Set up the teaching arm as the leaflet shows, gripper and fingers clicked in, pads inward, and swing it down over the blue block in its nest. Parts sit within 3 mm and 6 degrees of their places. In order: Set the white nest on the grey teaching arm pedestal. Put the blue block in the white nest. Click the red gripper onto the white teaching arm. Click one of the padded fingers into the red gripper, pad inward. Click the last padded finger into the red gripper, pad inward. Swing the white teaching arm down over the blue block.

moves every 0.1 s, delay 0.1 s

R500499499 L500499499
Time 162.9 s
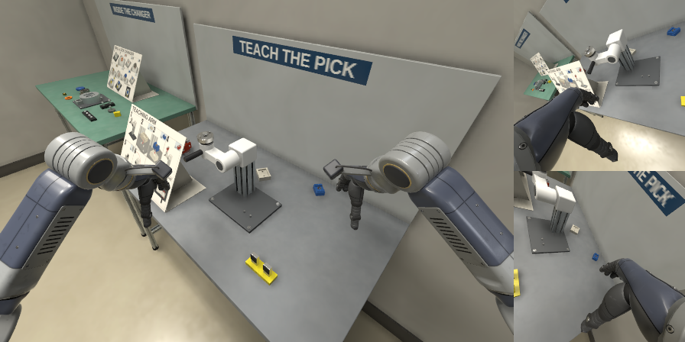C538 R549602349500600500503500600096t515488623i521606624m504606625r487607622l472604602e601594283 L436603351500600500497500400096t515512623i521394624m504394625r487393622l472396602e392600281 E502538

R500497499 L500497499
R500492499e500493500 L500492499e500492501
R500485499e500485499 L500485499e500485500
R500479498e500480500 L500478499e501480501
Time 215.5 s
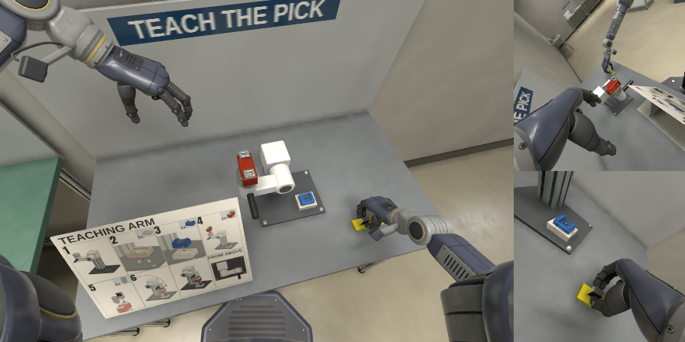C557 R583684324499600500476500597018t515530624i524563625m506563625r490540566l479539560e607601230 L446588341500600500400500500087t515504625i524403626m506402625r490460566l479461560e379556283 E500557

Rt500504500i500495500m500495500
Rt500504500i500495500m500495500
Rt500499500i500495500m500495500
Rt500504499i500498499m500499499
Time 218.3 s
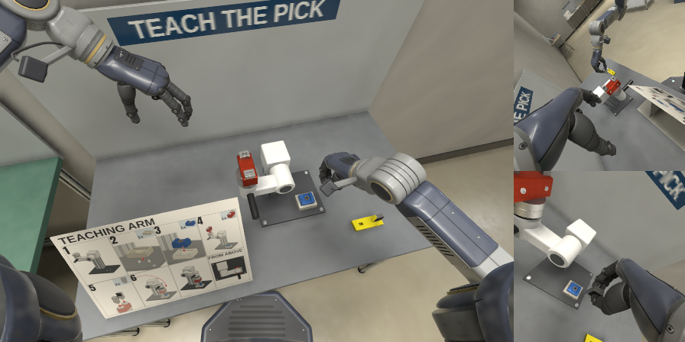C557 R540634332499600501475499597010t515534624i523558625m506558625r490542556l478542551e604606257 L446588341500600500400500500087t515504625i524403626m506402625r490460566l479461560e379556283 E500557

R465462506e488492557
R464462505501500500500e486485559
R464462505e481481559
R463463506e476479557
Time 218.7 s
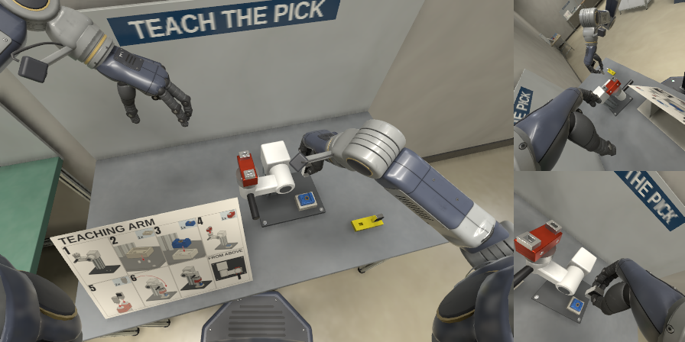C557 R524617335499600502475498597010t515534624i523558625m506558625r490542556l478542551e597600282 L446588341500600500400500500087t515504625i524403626m506402625r490460566l479461560e379556283 E500557

R462464505e470476554
R460466504e467475549
R458470504501499500500e464475542
R458477503e463479534
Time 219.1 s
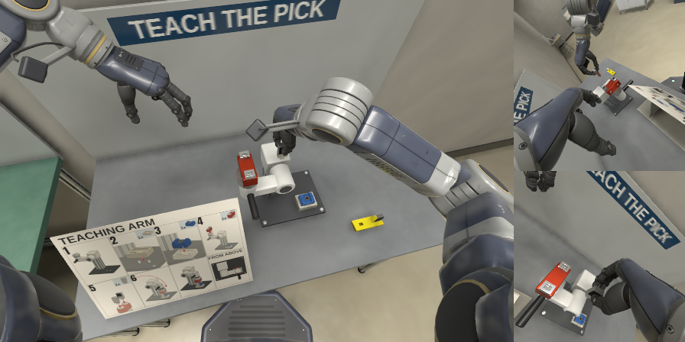C557 R506603338499600502475498597010t515534624i523558625m506558625r490542556l478542551e583589304 L446588341500600500400500500087t515504625i524403626m506402625r490460566l479461560e379556283 E500557

R460487501501499501500e465484525
R466496500
R474502499
R484505498501500501500
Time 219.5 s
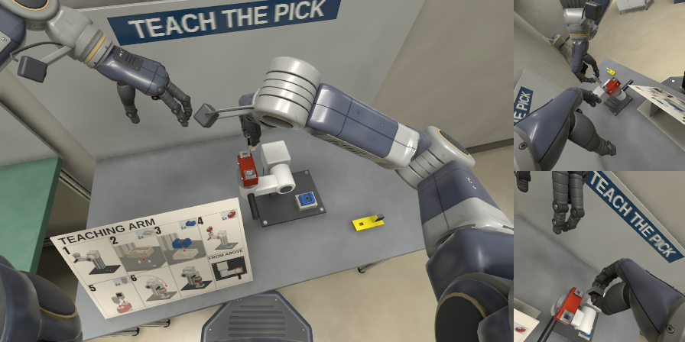C557 R491600338498600503474497597010t515534624i523558625m506558625r490542556l478542551e569584312 L446588341500600500400500500087t515504625i524403626m506402625r490460566l479461560e379556283 E500557

R493505498
R499503499
hold
R502500499
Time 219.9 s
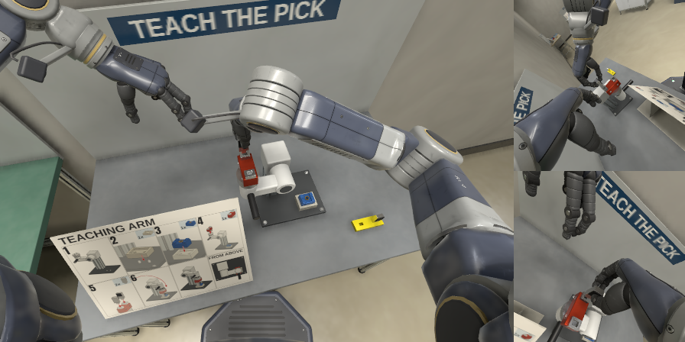C557 R488601338498600503474496597010t515534624i523558625m506558625r490542556l478542551e568585312 L446588341500600500400500500087t515504625i524403626m506402625r490460566l479461560e379556283 E500557

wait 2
R501500499
R501502499501501499500
R501504499
R501505498
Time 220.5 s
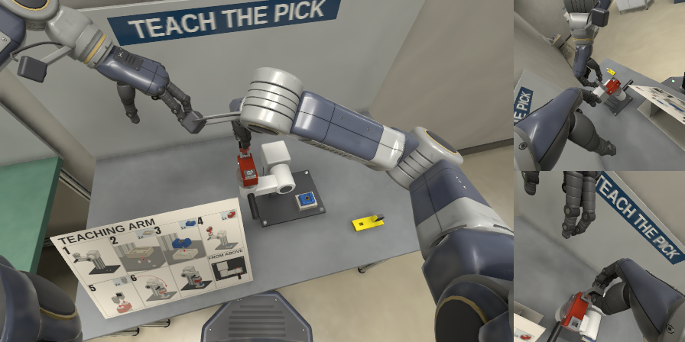C557 R489602339499600504475496597010t515534624i523558625m506558625r490542556l478542551e567585312 L446588341500600500400500500087t515504625i524403626m506402625r490460566l479461560e379556283 E500557

R501505498
R501505499
R501504499
R501504499
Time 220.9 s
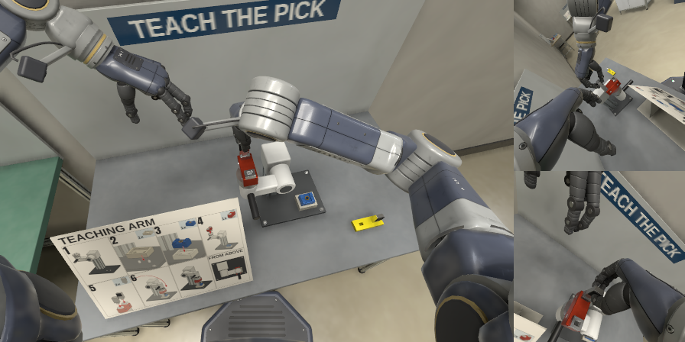C557 R489605338499600504475496597010t515534624i523558625m506558625r490542556l478542551e568587311 L446588341500600500400500500087t515504625i524403626m506402625r490460566l479461560e379556283 E500557

R501503499
R501502499
hold
hold
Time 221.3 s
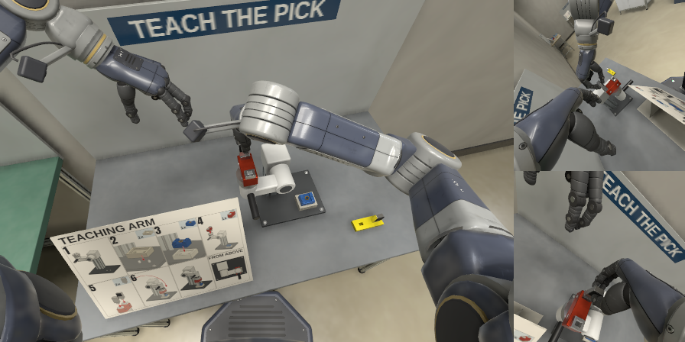C557 R489606339498600504475495597009t515534624i523558625m506558625r490542556l478542551e568588311 L446588341500600500400500500087t515504625i524403626m506402625r490460566l479461560e379556283 E500557

Rt502523491i498488495m500488494r500501500
R501502499t502524490i498487495
R501505498t503525490i498486495m499487494
R501507498
R501508498
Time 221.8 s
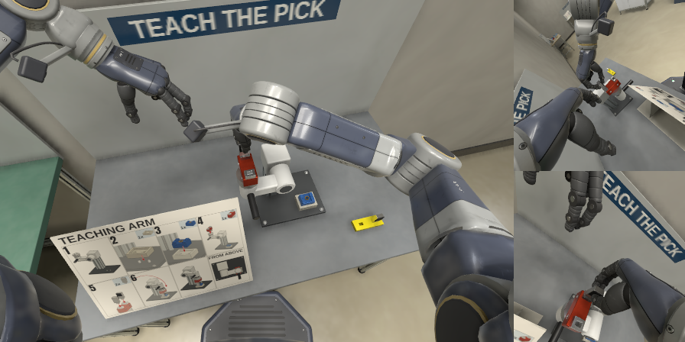C557 R489606339498600505475495597009t515534624i524558625m506558625r490543556l478542551e568588311 L446588341500600500400500500087t515504625i524403626m506402625r490460566l479461560e379556283 E500557

R501510499
hold
hold
R500504498
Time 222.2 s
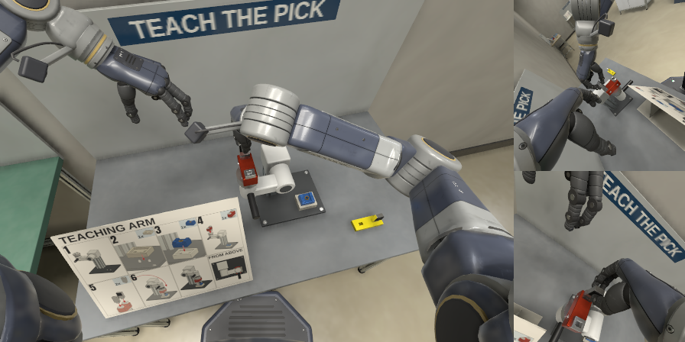C557 R489606339498600505475494597009t515534624i524558625m506558625r490543556l478542551e568589311 L446588341500600500400500500087t515504625i524403626m506402625r490460566l479461560e379556284 E500557

R500499498e500495502
R500497498
R501496498
hold
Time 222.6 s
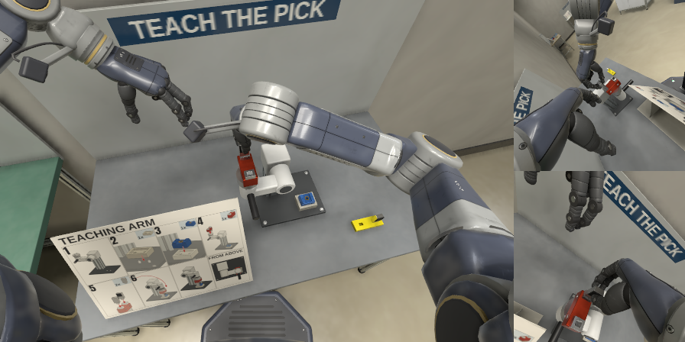C557 R489606338499600504475496597009t515534624i524557625m506558625r490543556l478542551e568587311 L446588341500600500400500500087t515504625i524403626m506402625r490460566l479461560e379556283 E500557

hold
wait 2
R500498498t501514496i498494498m500493497
R500499498t500501500i500499500m500499500
Rt500499500i500502500m500502500
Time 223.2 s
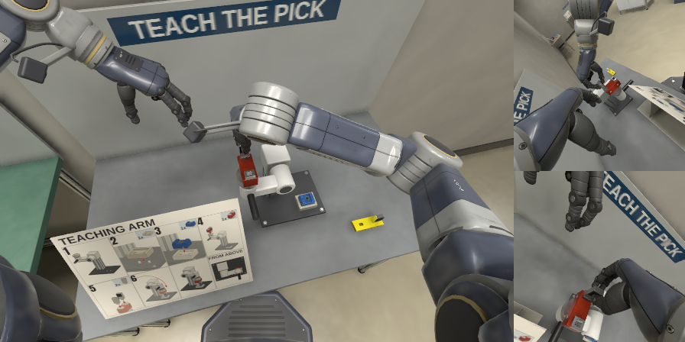C557 R488606338499600504475495597010t515533624i524558626m506559626r490543556l478542551e568587311 L446588341500600500400500500087t515504625i524403626m506402625r490460566l479461560e379556283 E500557

R501499498t500498500i501503500m500503500
Rt500497499i500504499m500504499
R501498499t500492500i500508500m500508500r500499502l500499501
Rt500494500m500506500r500500504l501497503
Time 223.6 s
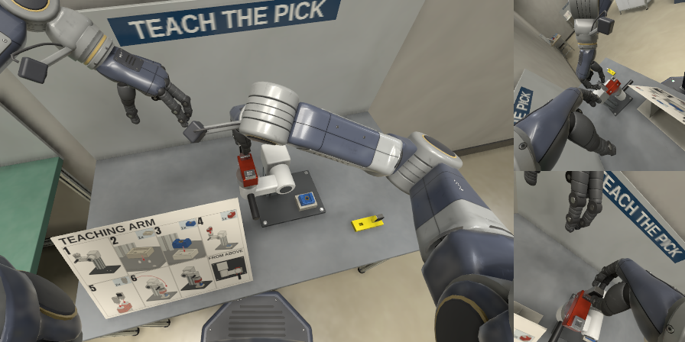C557 R489606338498600504475495597019t515529624i524563625m506564625r490543556l478541551e568587311 L446588341500600500400500500087t515504625i524403626m506402625r490460566l479461560e379556283 E500557

Ri499505500r500499505l501498505
Rr500497505
Rr500497504
Rr500498503l500501503
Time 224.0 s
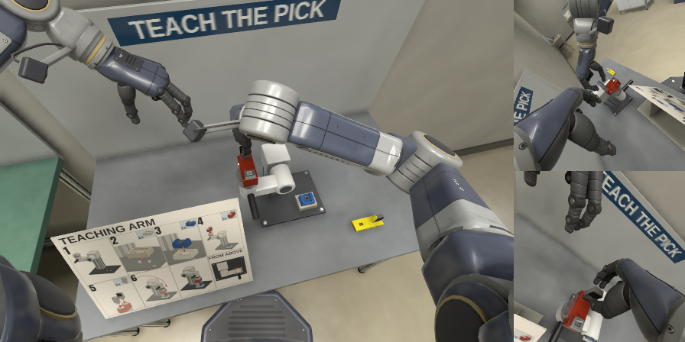C557 R489606338499600504475496597027t514526624i524568625m506568626r490540562l479539556e568587311 L446588341500600500400500500087t515504625i524403626m506402625r490460566l479461560e379556283 E500557

R501494498r500500502
R501489498r500500502l500500503
R503488500r500500502
R507489502
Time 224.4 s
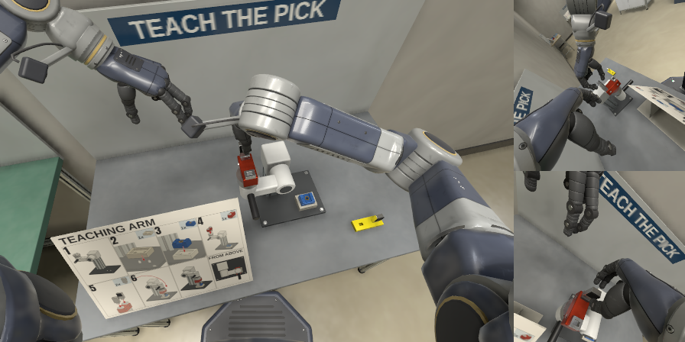C557 R489602339499600504475495597028t514525624i523568625m506568626r490540565l478539559e568585312 L446588341500600500400500500087t515504625i524403626m506402625r490460566l479461560e379556283 E500557

R516490504
R526491505t501498500i500502500m500502500
R536498506e531503487
R543506506
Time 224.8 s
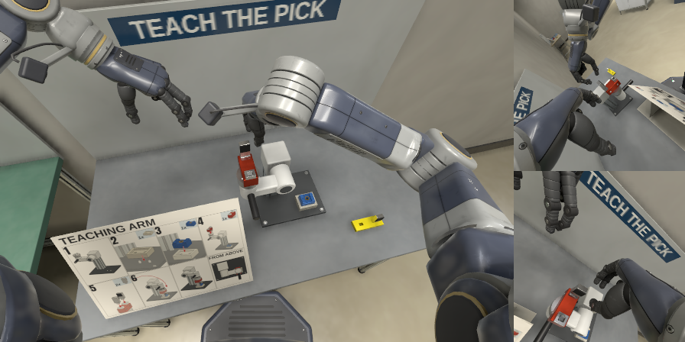C557 R497599341499600504475495597029t515525624i523569625m506568626r490540566l478539559e573585311 L446588341500600500400500500087t515504625i524403626m506402625r490460566l479461560e379556283 E500557

R546514504
R546522500
R544528497e534523456
R542531495e530522452
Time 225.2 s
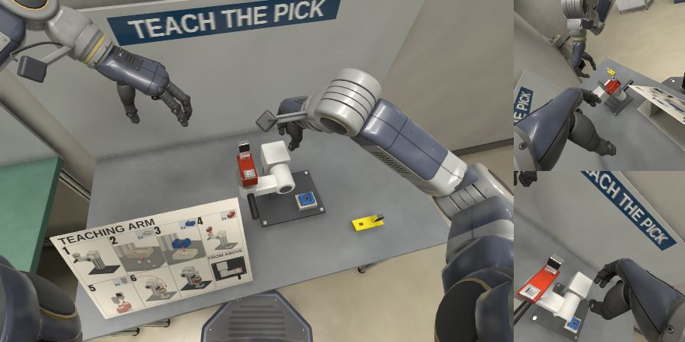C557 R519608342498600504475496597031t515523624i524570625m506569626r490540566l478539559e593595292 L446588341500600500400500500087t515504625i524403626m506402625r490460566l479461560e379556283 E500557

R540533494
R539534493
R539534492499500499500
R539535491e510513447
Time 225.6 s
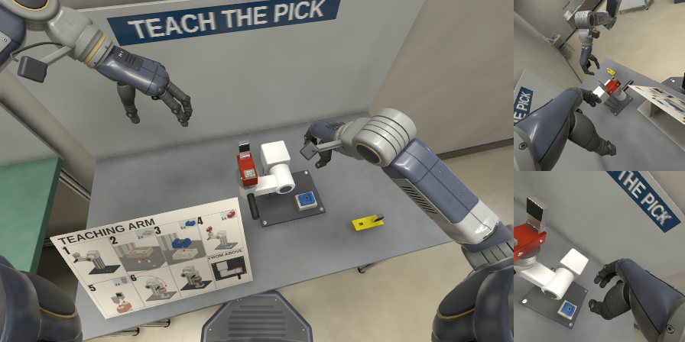C557 R537623340499600504475496597031t515523624i524570625m506569626r490540566l478539559e601605268 L446588341500600500400500500087t515504625i524403626m506402625r490460566l479461560e379556283 E500557

R539535491e507509448
R539535491e504506451
R539535491499501500500e502501456
R539534491e502498462
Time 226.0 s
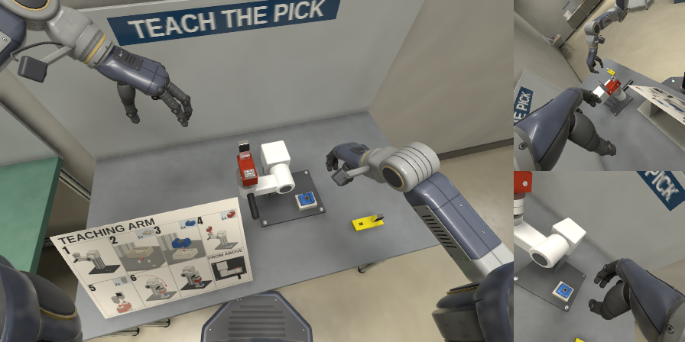C557 R554640336499600503475497597032t515523624i524570625m506569626r490540566l478539559e603608246 L446588341500600500400500500087t515504625i524403626m506402625r490460566l479461560e379556283 E500557

R540533491e502495467
R540533490e503492472
R540532490499500500500e503491477
R541532490e503492483
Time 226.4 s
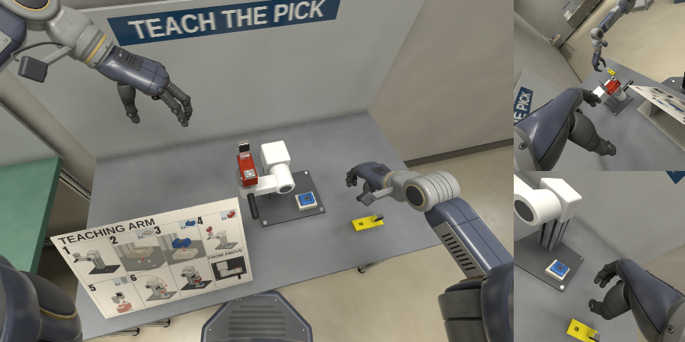C557 R569653333499600502475498597032t515523624i524570625m506569626r490540566l478539559e604606235 L446588341500600500400500500087t515504625i524403626m506402625r490460566l479461560e379556283 E500557

R540532491499501499500e510484490
R540531491e516478496
R536526491e512483498
R530521492
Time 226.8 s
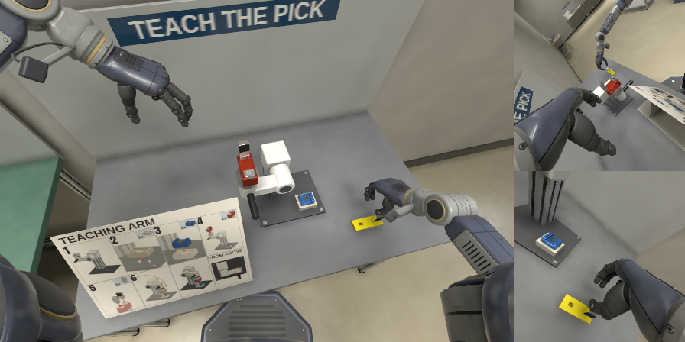C557 R589668329500600501476499597032t515523624i524570625m506569626r490540566l478539559e609597229 L446588341500600500400500500087t515504625i524403626m506402625r490460566l479461560e379556283 E500557

R521515494
R513510496
R506504498
hold
